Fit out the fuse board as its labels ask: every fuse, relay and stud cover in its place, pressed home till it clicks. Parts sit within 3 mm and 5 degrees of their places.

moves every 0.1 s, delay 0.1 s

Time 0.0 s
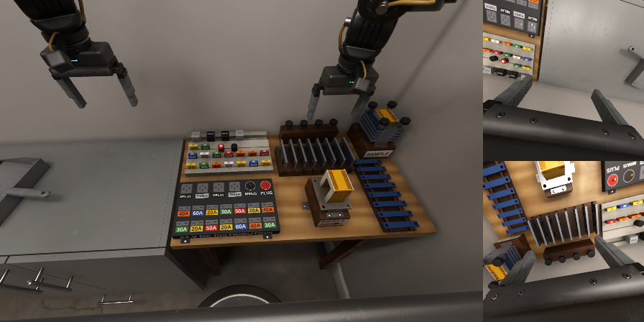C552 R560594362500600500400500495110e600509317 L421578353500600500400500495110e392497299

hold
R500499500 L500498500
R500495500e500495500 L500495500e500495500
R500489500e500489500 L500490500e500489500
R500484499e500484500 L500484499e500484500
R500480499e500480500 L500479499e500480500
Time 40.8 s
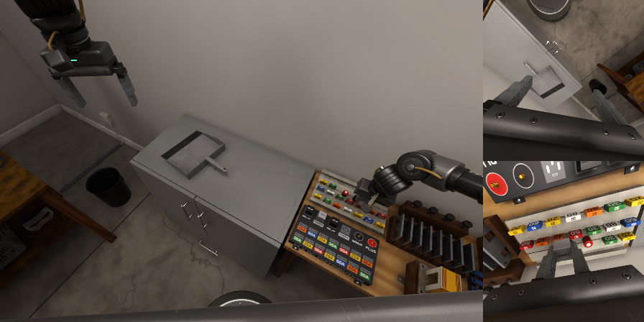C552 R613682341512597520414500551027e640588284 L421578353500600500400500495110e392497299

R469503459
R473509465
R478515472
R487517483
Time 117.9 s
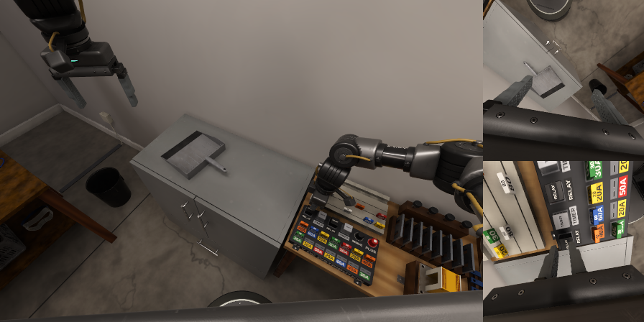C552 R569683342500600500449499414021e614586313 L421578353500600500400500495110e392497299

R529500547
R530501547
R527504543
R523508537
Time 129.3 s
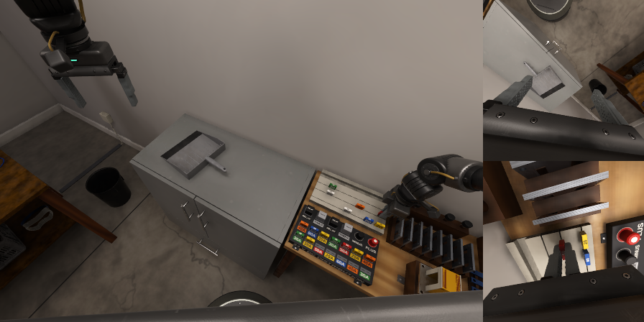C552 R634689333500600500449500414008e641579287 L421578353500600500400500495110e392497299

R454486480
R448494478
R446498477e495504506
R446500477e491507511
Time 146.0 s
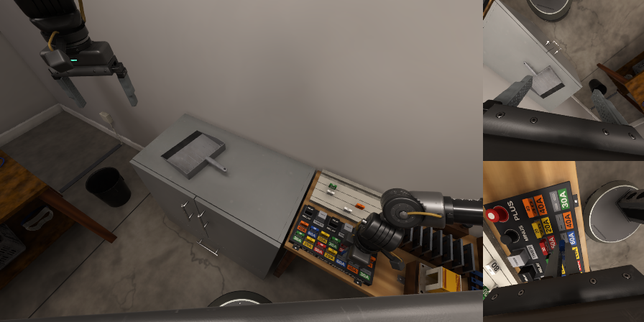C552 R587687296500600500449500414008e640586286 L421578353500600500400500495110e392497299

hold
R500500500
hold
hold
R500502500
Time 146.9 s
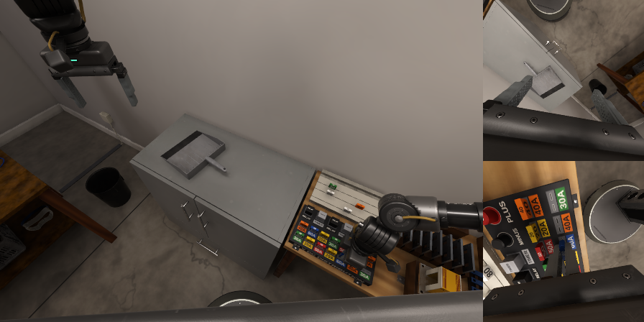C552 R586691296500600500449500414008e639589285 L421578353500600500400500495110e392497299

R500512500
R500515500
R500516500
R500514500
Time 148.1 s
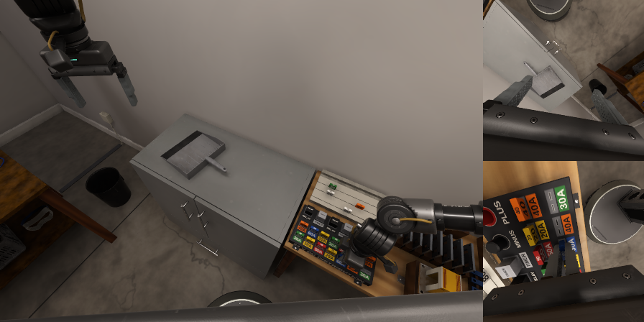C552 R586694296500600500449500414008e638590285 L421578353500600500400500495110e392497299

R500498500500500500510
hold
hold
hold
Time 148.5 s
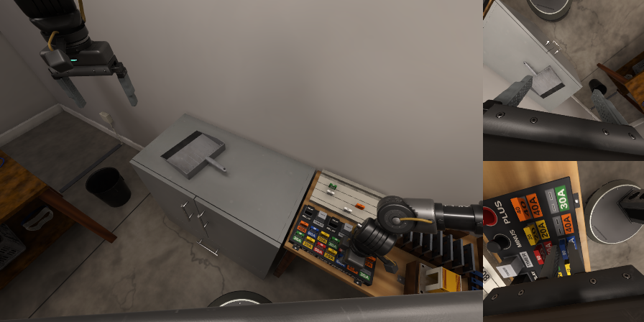C552 R586693296500600500449500414018e638590285 L421578353500600500400500495110e392497299

R500496499
R500487500
R502479504
R507474510
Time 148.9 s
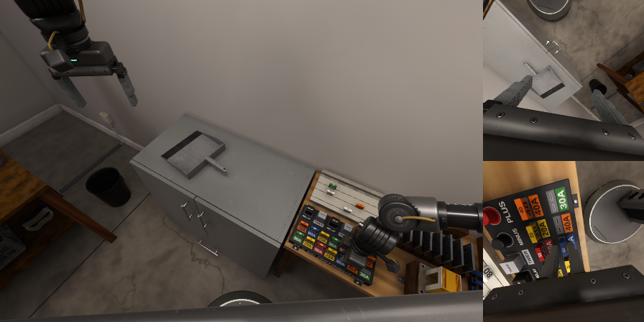C552 R586690296500600500449500414018e639589285 L421578353500600500400500495110e392497299

R514478522500500500503
R523487535e505481504
R528496544
R531500547
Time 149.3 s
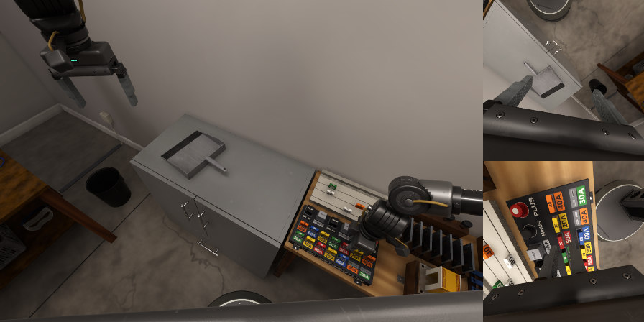C552 R593683307500600500449500414021e641582286 L421578353500600500400500495110e392497299

R531500547
R531500546
R530500546
R530500547
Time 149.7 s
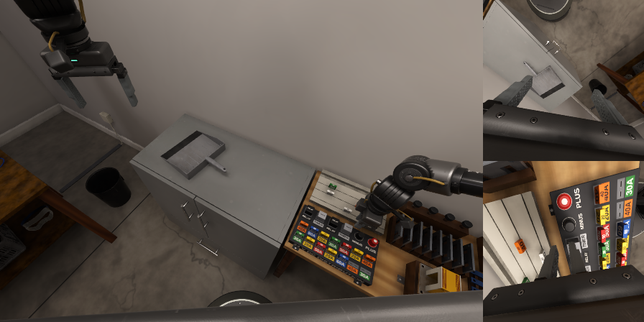C552 R605683325500600499449499414021e641579288 L421578353500600500400500495110e392497299

R528503544
R525508538
R518513527
R511514516
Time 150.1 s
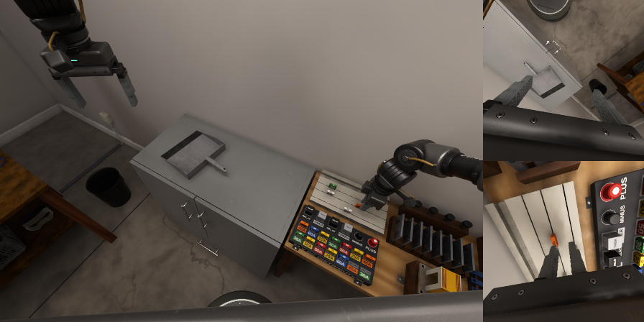C552 R616685341499600499449499414021e636580295 L421578353500600500400500495110e392497299

R505512506
R502506501
hold
hold
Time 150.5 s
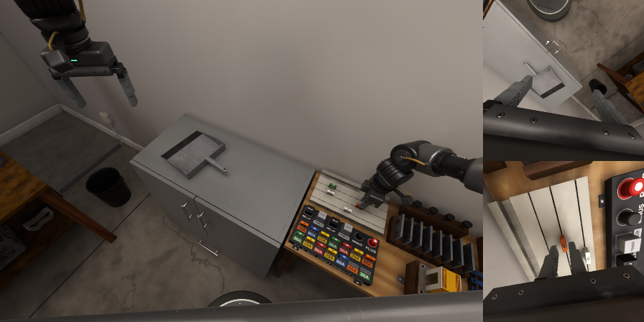C552 R618689344500600500449500414021e632583298 L421578353500600500400500495110e392497299

hold
R500507500e497501503
R499513500
R499516499
R500515499
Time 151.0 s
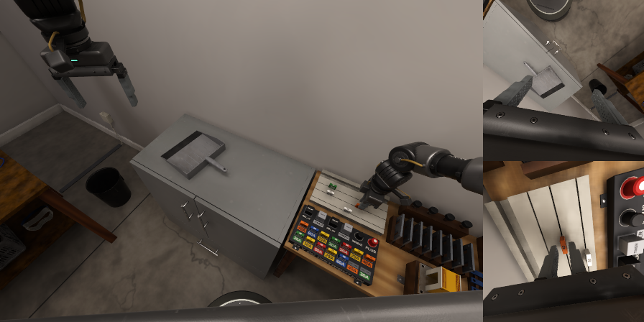C552 R618691344500600500449500414021e631583299 L421578353500600500400500495110e392497299

R500509499
hold
hold
R500500500500500500479
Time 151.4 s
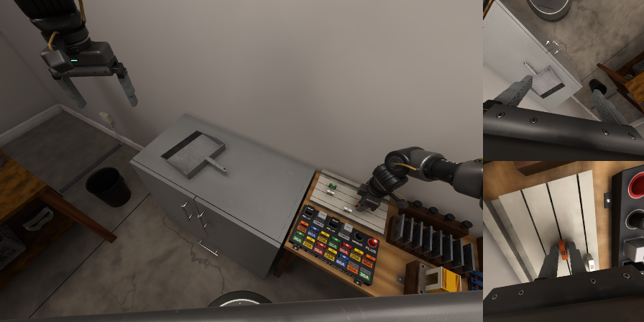C552 R618695344500600500449500414021e630586299 L421578353500600500400500495110e392497299

hold
hold
hold
R500498500
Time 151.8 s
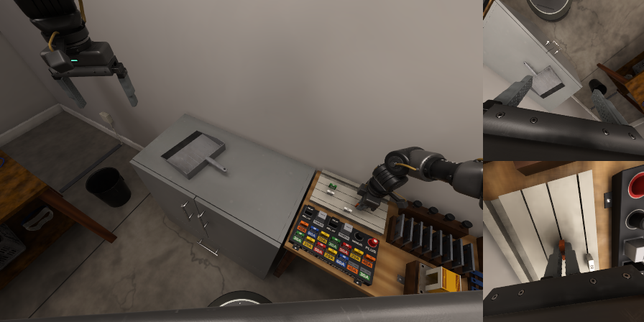C552 R618695344500600500449500414008e630586299 L421578353500600500400500495110e392497299

R500491500
R499482498
R496473491
R491469480
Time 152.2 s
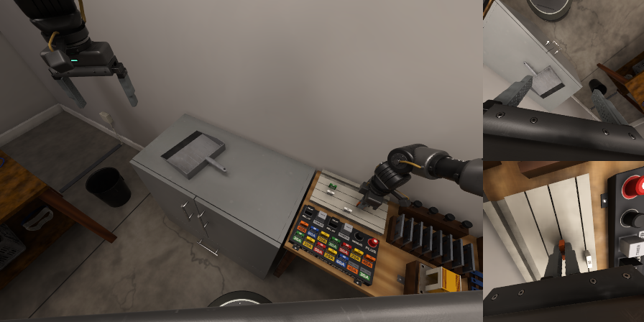C552 R618691343500600500449500414008e631584298 L421578353500600500400500495110e392497299

R486474467
R481485455
R478494449
R477498448e514496479
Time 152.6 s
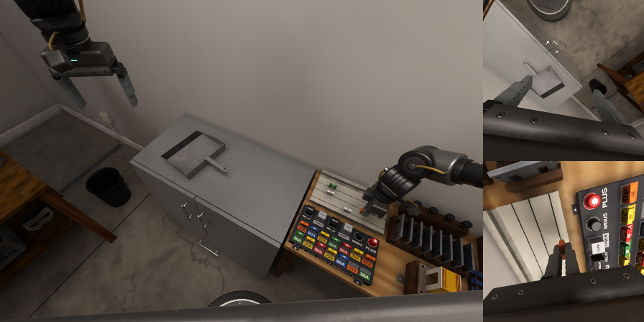C552 R612682330500600500449500414008e640578290 L421578353500600500400500495110e392497299

R477500449
R477500448
R477501448
R477502449
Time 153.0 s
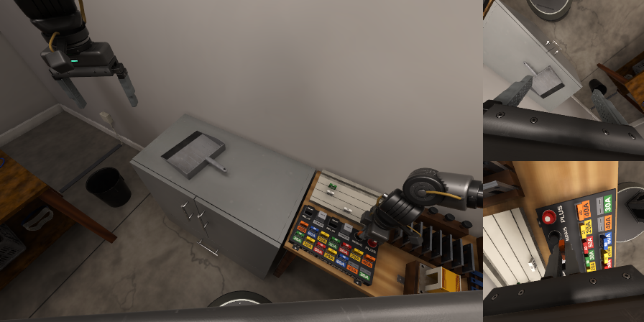C552 R602682309500600500449500414008e645578282 L421578353500600500400500495110e392497299

R480509455
R484515464
R490518478
R495516490
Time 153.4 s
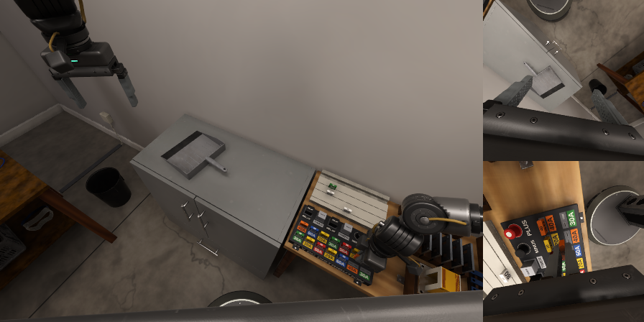C552 R595686292500600500449500414008e646582278 L421578353500600500400500495110e392497299

R499510498
hold
hold
hold
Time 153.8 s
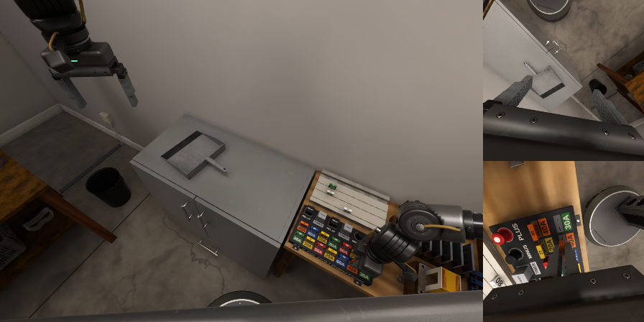C552 R594690291500600500449500414008e645584277 L421578353500600500400500495110e392497299

R500502500
R500505500
R500506500
R500507500
R500509500e497503503
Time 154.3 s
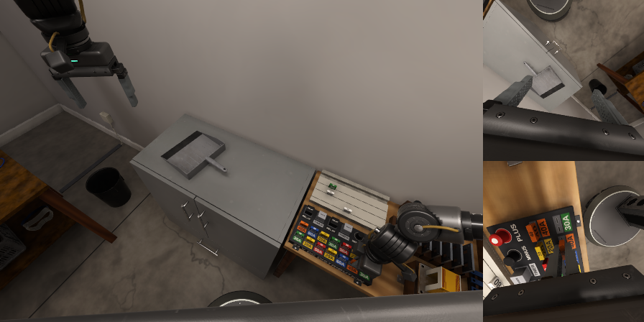C552 R594691291500600500449500414008e644585277 L421578353500600500400500495110e392497299

R500512500e496505504
R500514500
R500515500
R500512500
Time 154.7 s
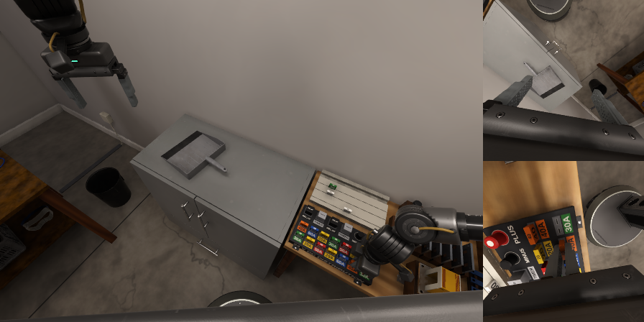C552 R595694292500600500449500414008e644586279 L421578354500600500400500495110e392497299

R500511500
R500505500
R500499500
R500498500
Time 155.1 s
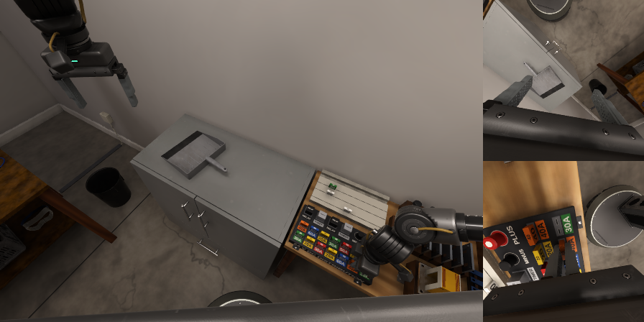C552 R595694292500600500449500414008e644586279 L421578354500600500400500495110e392497299

hold
hold
hold
hold
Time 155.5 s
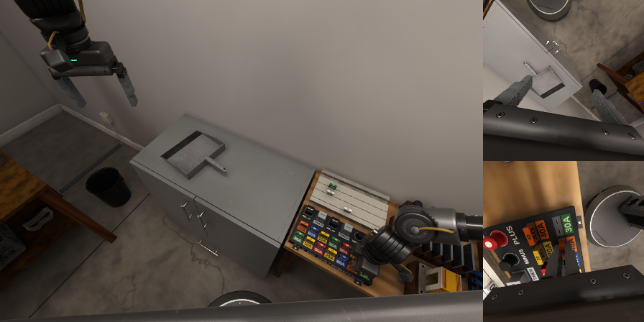C552 R594694291500600500449500414008e643586278 L421578353500600500400500495110e392497299

R500498500500500500510
hold
hold
hold
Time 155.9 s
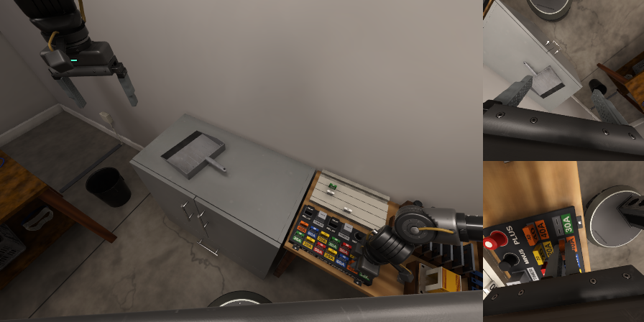C552 R594694291500600500449500414012e643586278 L421578353500600500400500495110e392497299

hold
hold
R500496500
R500488500
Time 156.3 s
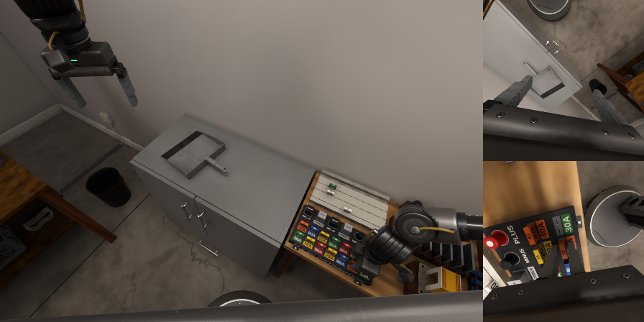C552 R595694291500600500449500414018e644586278 L421578353500600500400500495110e392497299

R500479504
R500473511
R500477525500500500503
R501487540
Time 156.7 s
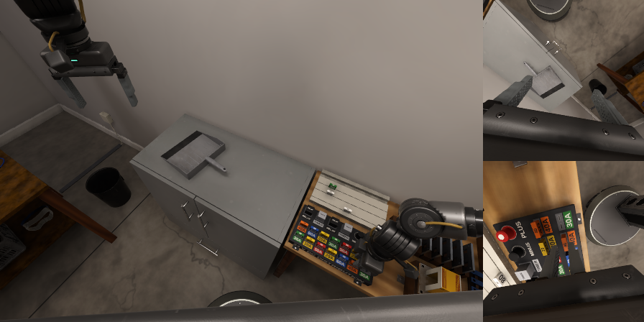C552 R595686293500600500449500414018e645582278 L421578353500600500400500495110e392497299

R502496551
R502499556e484499528
R502500556e482499529
R501500555
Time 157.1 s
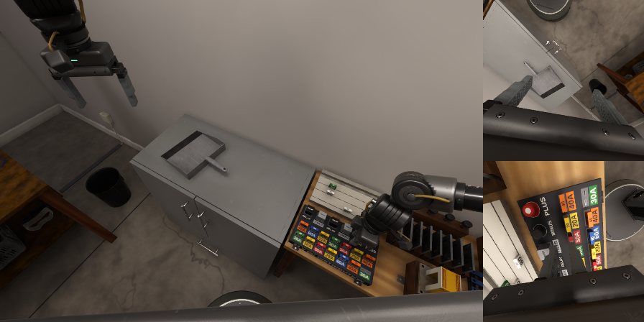C552 R595683311500600500449500414021e641581286 L421578353500600500400500495110e392497299

R501500554
R501499555
R502500554
R502500555
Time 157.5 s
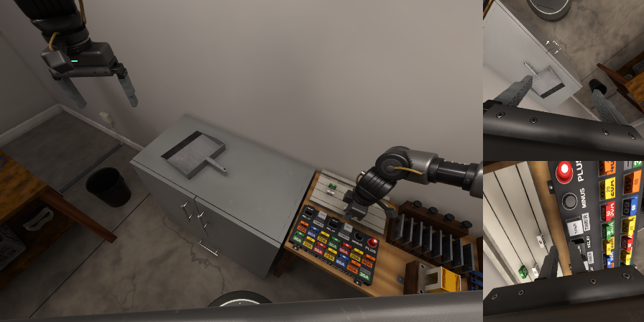C552 R596683333500600500449499414021e633582298 L421578353500600500400500495110e392497299

R502500555
R501500555
R501503550e462499530
R501507543
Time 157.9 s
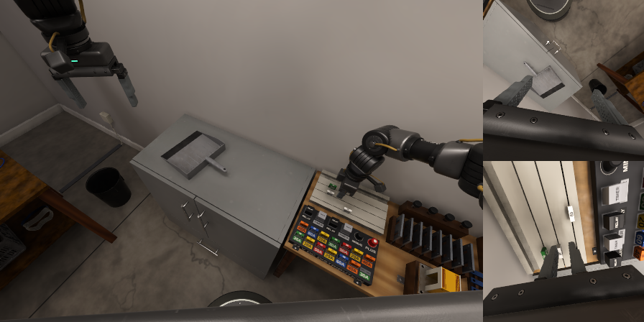C552 R597683355499600499449499414021e621583309 L421578353500600500400500495110e392497299

R502511530
R501515514
R502513503
R501507499
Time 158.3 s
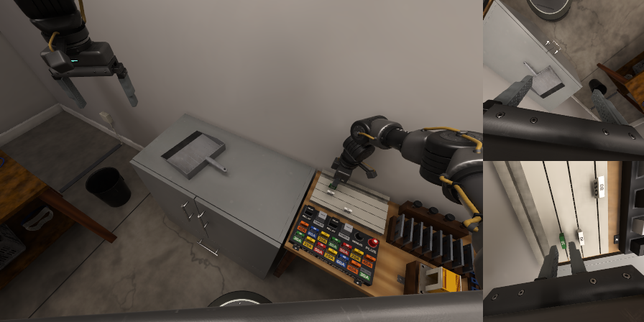C552 R597687368500600499449499414021e607585317 L421578353500600500400500495110e392497298

hold
hold
hold
R500507500
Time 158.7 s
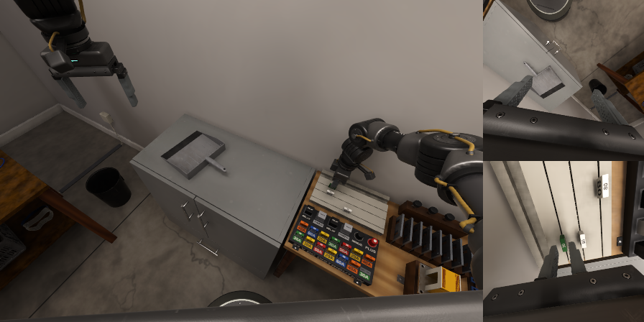C552 R597689368500600500449500414021e606586318 L421578353500600500400500495110e392497299

R500514499
R500517499
R501514500
R500508500
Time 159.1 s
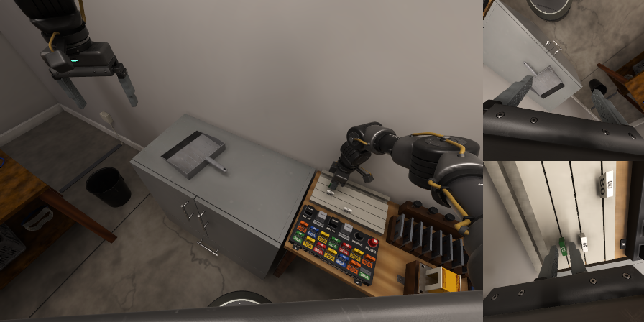C552 R597693368500600500449500414021e604589318 L421578353500600500400500495110e392497299

R500503500
hold
R500500500500500500479
hold
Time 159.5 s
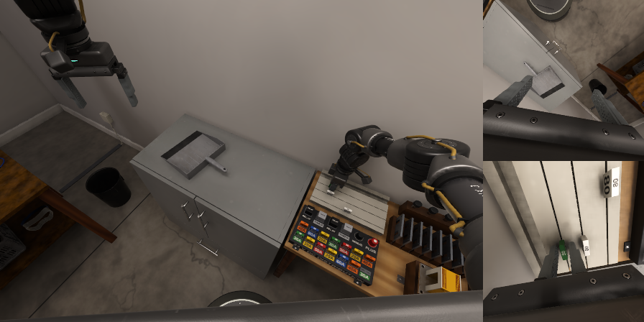C552 R597696367500600500449500414021e602590318 L421578353500600500400500495110e392497299

hold
hold
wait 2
R500498500
R500491500
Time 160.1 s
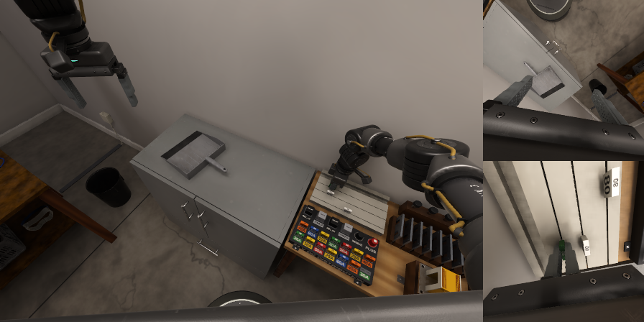C552 R597696368500600500449500414008e602590318 L421578353500600500400500495110e392497299

R500482498
R501473489
R502469477
R503475462
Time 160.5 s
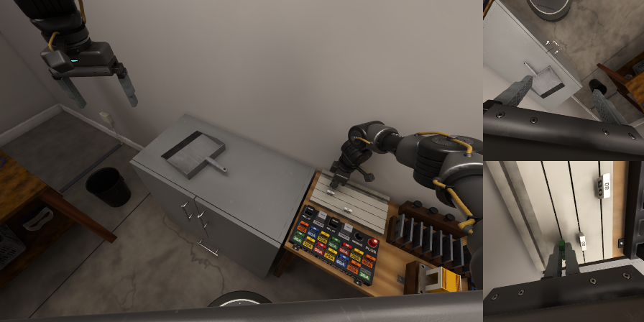C552 R597689366500600500449500414008e608586316 L421578353500600500400500495110e392497299

R504484450
R505494443
R505498442e537494467
R504501442
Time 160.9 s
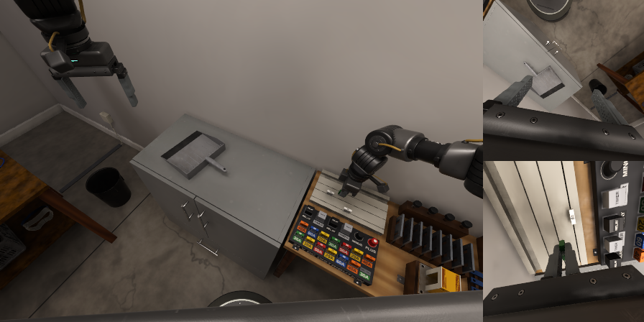C552 R598682349500600501449501414008e626581305 L421578353500600500400500495110e392497299

R504500442
R504500442
R504500442
R504500442
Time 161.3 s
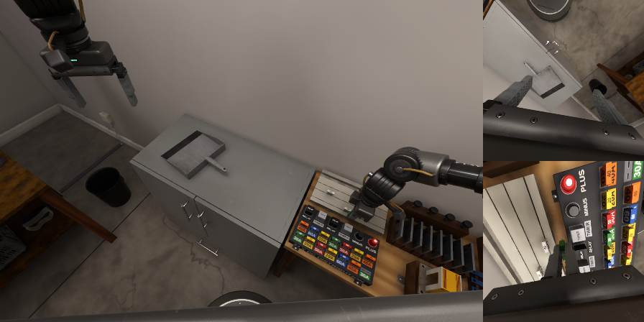C552 R600682326500600500449500414008e639579291 L421578353500600500400500495110e392497299

R504500442
R504501442
R504503444e515493471
R504508451
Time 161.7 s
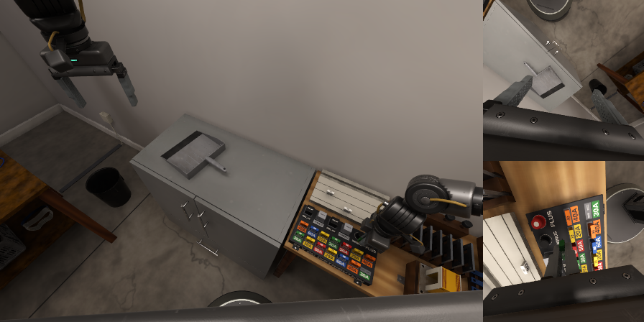C552 R602682303500600500449500414008e647578278 L421578353500600500400500495110e392497299

R503514461
R502518475
R501517489
R500510498
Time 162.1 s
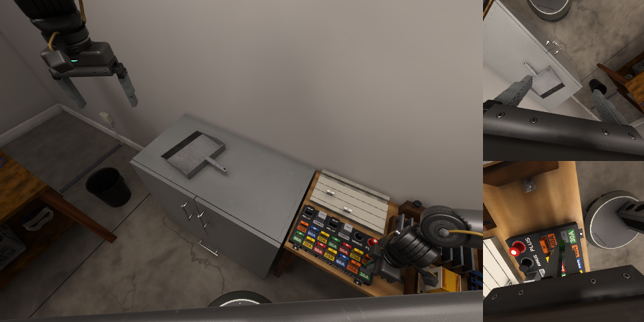C552 R603687287500600500449500414008e650578271 L421578353500600500400500495110e392497299

R500504500
hold
hold
hold
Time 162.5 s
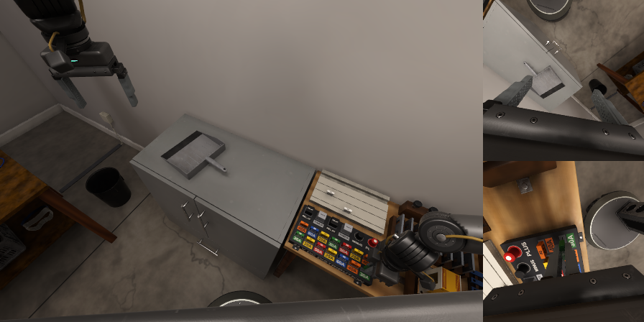C552 R603690286500600500449500414008e649580270 L421578353500600500400500495110e392497299

R500502500
R500505500
R499506500
R500507500
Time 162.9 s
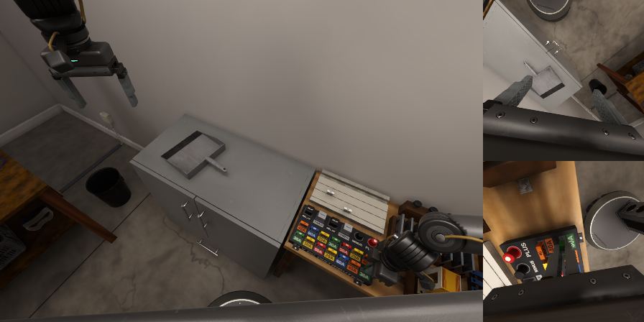C552 R603690286500600500449500414008e649580270 L421578353500600500400500495110e392497299

R500509500
R500513499
R500514500
R500515500
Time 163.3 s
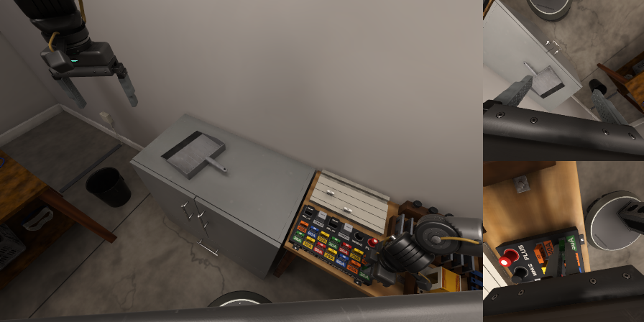C552 R603693286500600500449500414008e649582271 L421578353500600500400500495110e392497299

R500512500
R500511500
R500505500
R500500500
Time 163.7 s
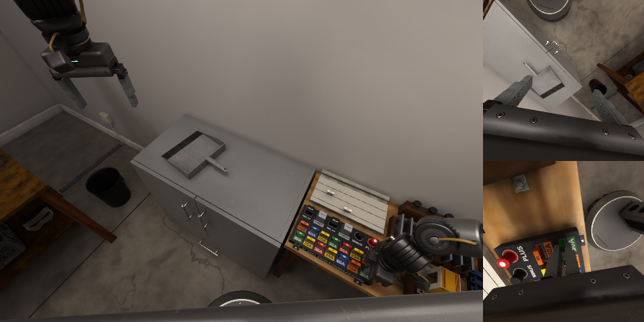C552 R604694287500600500449500414008e649583271 L421579354500600500400500495110e393497300

R500498500
hold
hold
hold
